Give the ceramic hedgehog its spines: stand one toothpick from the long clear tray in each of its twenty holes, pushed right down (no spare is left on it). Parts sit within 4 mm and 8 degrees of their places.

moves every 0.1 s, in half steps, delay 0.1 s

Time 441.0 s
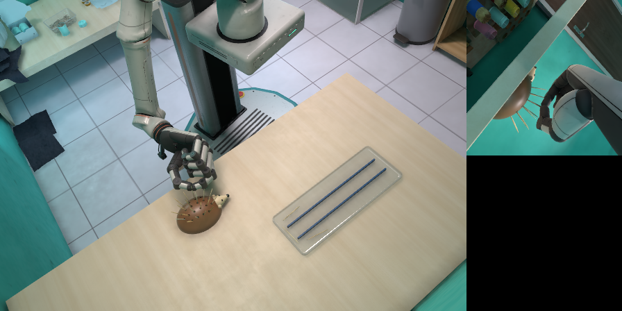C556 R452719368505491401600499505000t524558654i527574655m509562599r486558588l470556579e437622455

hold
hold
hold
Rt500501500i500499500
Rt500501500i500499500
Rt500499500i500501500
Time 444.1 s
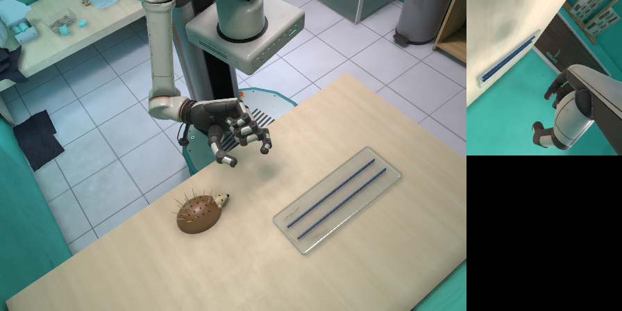C556 R494696377542490410591507542038t521525667i521608669m509562605r486558593l470555585e457601460

R588492547501462507500
R584494552501462507500
R581496555503462508500
R572500555503462508500
R565502556502462510500
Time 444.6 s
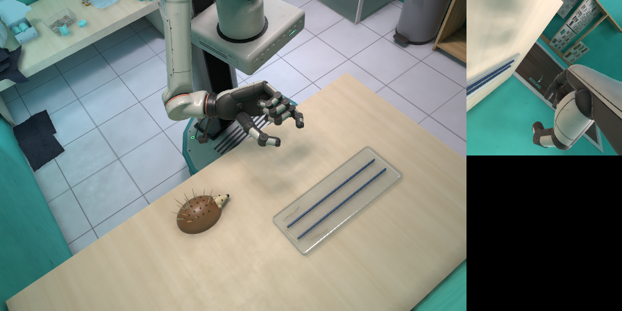C556 R518694392570496428571512569038t521525667i521608669m509562605r486558593l470555585e467597461

R561504559501460512500
R552504559501462512500
R546508558501462512500
R540510556501462512500
R534510555501462512500
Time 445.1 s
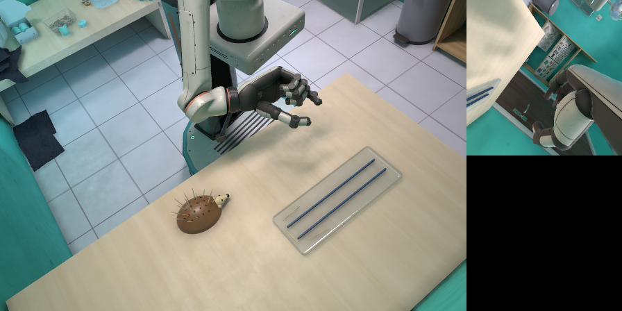C556 R533697409590506456542518589038t521525667i521608669m509562605r486558593l470555585e475594462

R529512553500462513500
R521514549500464513500
R516516547500464515500
R510516544500464515500
R506516540499464517500
